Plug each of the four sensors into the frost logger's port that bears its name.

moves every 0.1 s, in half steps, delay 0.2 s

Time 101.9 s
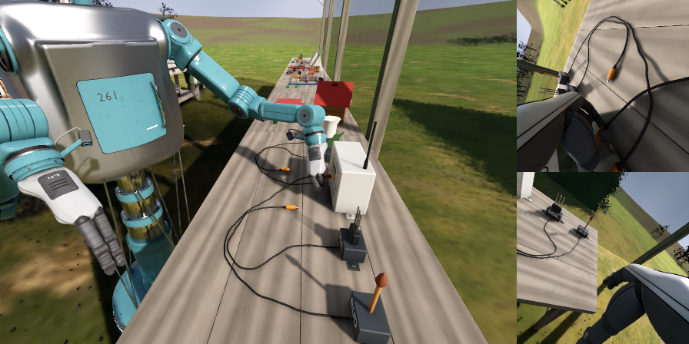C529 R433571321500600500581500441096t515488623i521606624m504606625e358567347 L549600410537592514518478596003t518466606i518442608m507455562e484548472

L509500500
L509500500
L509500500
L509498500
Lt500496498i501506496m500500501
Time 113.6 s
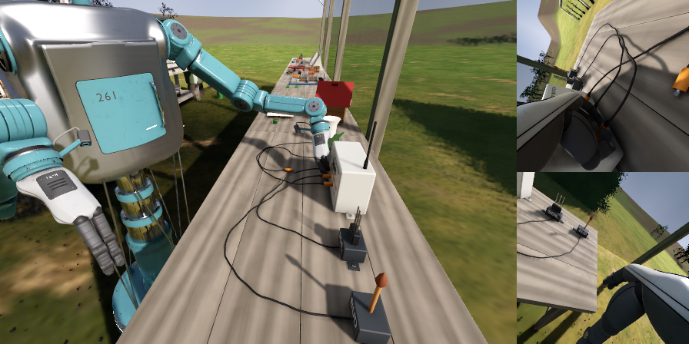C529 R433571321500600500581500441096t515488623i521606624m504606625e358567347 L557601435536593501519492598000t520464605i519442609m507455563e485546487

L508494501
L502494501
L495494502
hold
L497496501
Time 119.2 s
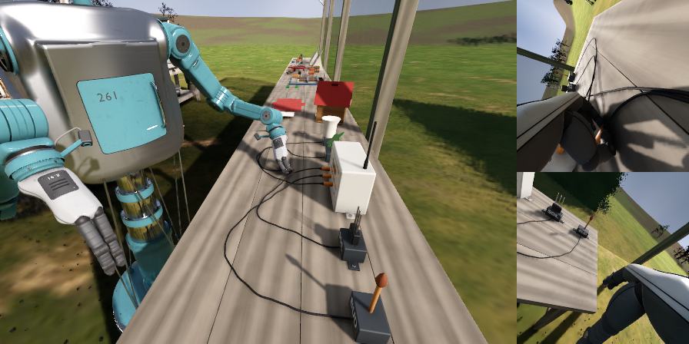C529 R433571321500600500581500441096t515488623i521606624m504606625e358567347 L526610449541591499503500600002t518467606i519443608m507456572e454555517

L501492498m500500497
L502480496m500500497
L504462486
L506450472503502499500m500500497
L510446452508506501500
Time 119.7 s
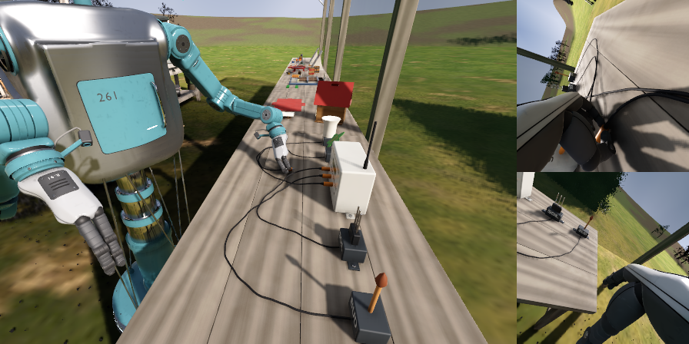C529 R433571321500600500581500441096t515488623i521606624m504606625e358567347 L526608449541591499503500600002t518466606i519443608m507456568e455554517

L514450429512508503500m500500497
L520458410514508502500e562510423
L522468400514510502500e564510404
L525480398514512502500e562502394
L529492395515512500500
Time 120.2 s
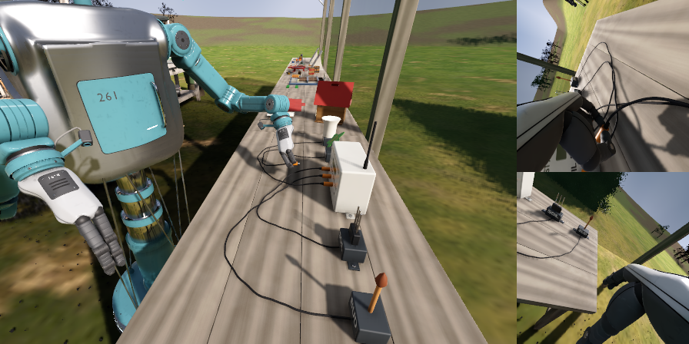C529 R433571321500600500581500441096t515488623i521606624m504606625e358567347 L529595434540592504508492599002t518466606i519443608m507456564e467554507

L532504398514510502500
L535516406511506500500
L539524421506504501500
L540528443
L539526467
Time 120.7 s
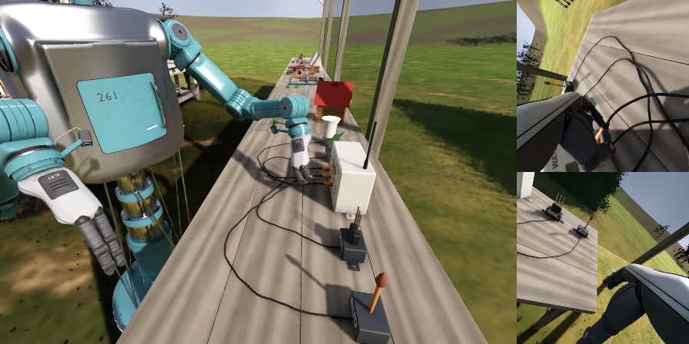C529 R433571321500600500581500441096t515488623i521606624m504606625e358567347 L537594407539591513517479596002t518466606i519443608m507456563e481552477

L534518482
L523510493
hold
L502500501
hold
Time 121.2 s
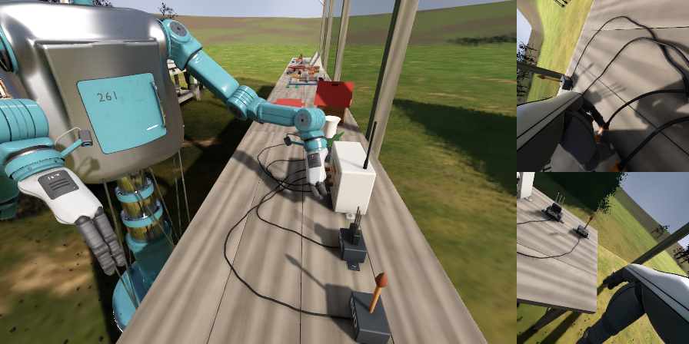C529 R433571321500600500581500441096t515488623i521606624m504606625e358567347 L546600398539591514518478596002t518466606i519443608m507456563e485547463

hold
L506500501499500497500
L512502499
L514500498
L510500498
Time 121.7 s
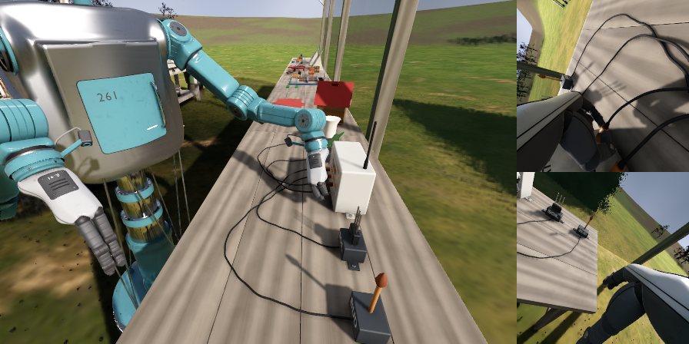C529 R433571321500600500581500441096t515488623i521606624m504606625e358567347 L547600398540591513517478596002t518466606i519443608m507456563e485547463

L509500500
L512498499
hold
hold
hold
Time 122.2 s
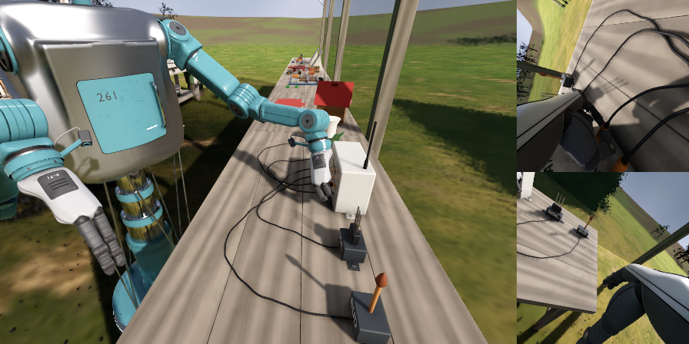C529 R433571321500600500581500441096t515488623i521606624m504606625e358567347 L550600398540591513518478596002t519466606i519443608m507456563e486545461

hold
L505498502t500488495i502514491m500499500
L507498503t501480489i504521485
L511498505t502476485i505524481
L515498505i505524480
L518496504t503476484i506525479
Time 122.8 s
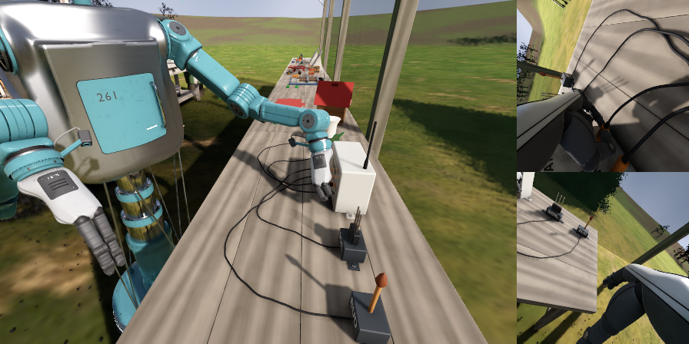C529 R433571321500600500581500441096t515488623i521606624m504606625e358567347 L550600398539591513518478596002t519466606i519443608m507455563e486545461

L521494503
L521494503t503476485i506525480
L521494503
L523492503
L526492505
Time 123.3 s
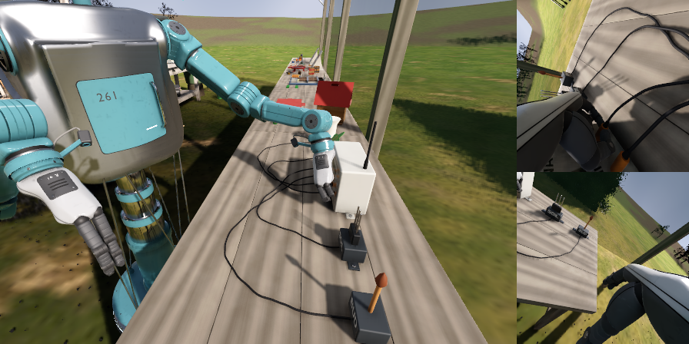C529 R433571321500600500581500441096t515488623i521606624m504606625e358567347 L551600398539591513518478596001t519464605i519442608m507455563e487543459

hold
hold
L516494503
L510494502
L504494502
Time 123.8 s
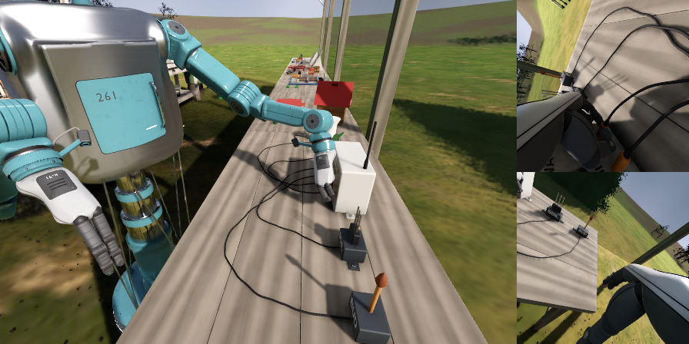C529 R433571321500600500581500441096t515488623i521606624m504606625e358567347 L552600398539591513519478596000t520464605i519442608m507455563e487542458

L497494501
hold
Lt502477484
hold
hold
L502496501t501487493i503515492
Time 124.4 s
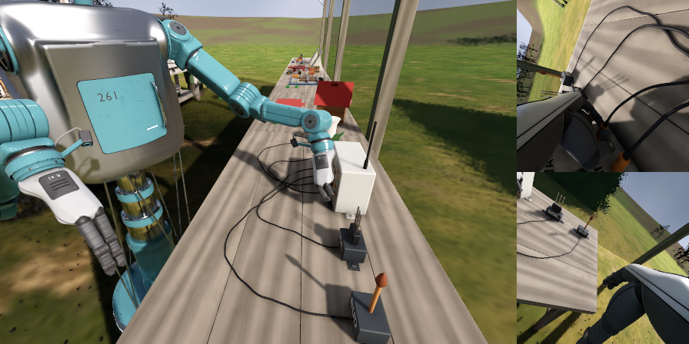C529 R433571321500600500581500441096t515488623i521606624m504606625e358567347 L551600398540591514518478596000t519464605i518442609m507455563e486544460

L504496500t500501500i500501500
Li500499500
Lt500501500
Lt500501499i500499499
Lt500503500i500498499
Lt499506500i499495499m500501504
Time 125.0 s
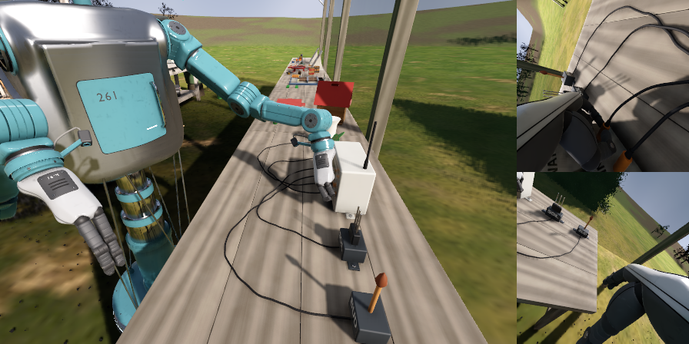C529 R433571321500600500581500441096t515488623i521606624m504606625e358567347 L552600397540591513517478596003t520466606i518440609m507455563e487543459

Lt498504501i499495499m500502507
L497498501m500502507
L496482500i500500499m499500506
L493462501t499503500i500498500m499499504
L481442503t499509501i499492500m500499503
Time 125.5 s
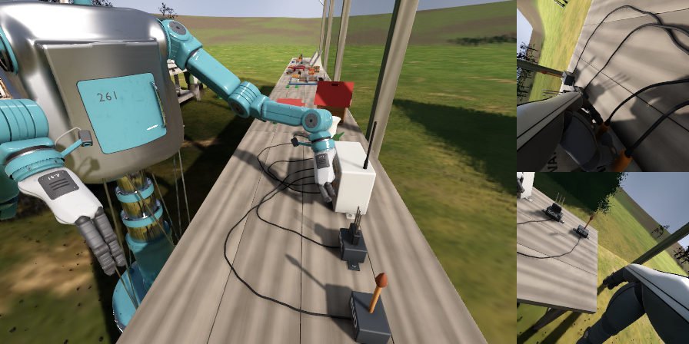C529 R433571321500600500581500441096t515488623i521606624m504606625e358567347 L552600398540591513517478596010t518471606i517435608m507457569e487544460

L467432505t499509500i499491500
L448430508
L437432509
L436442511
L441454509
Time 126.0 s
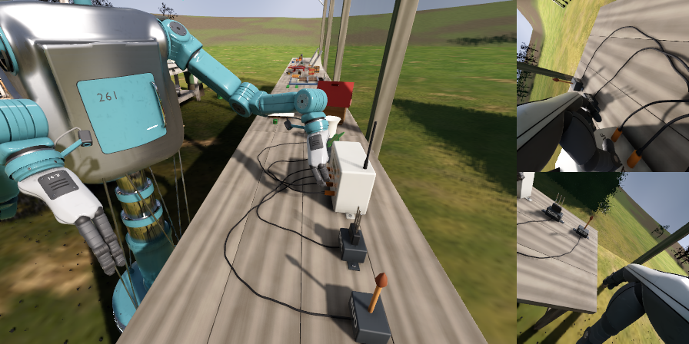C529 R433571321500600500581500441096t515488623i521606624m504606625e358567347 L545584399540591513517478596024t517480606i517426608m506456574e486545467

L451468507
L463478505
L481488503
hold
hold
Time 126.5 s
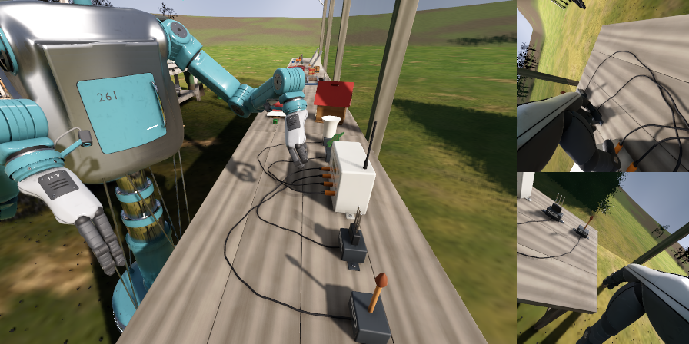C529 R433571321500600500581500441096t515488623i521606624m504606625e358567347 L530573401540591513517478596024t517480606i516426608m506456574e485548474

L500500500
hold
hold
hold
hold
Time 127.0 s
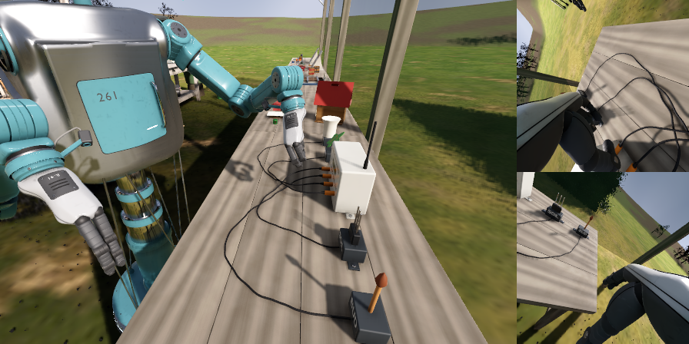C529 R433571321500600500581500441096t515488623i521606624m504606625e358567347 L530572401540591513517478596024t517480606i516426608m506456574e485548474

hold
hold
hold
hold
hold
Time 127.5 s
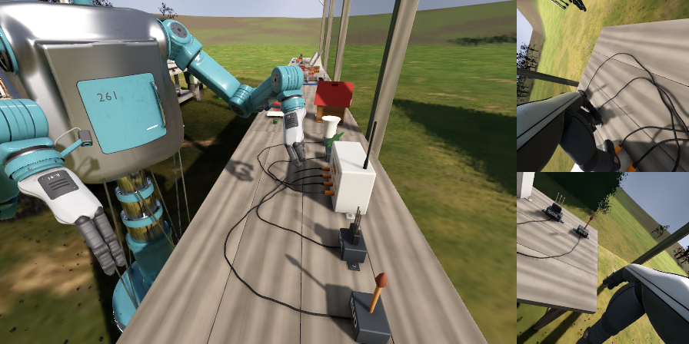C529 R433571321500600500581500441096t515488623i521606624m504606625e358567347 L530572401540591513517478596024t517480606i516426608m506456574e485548474

done
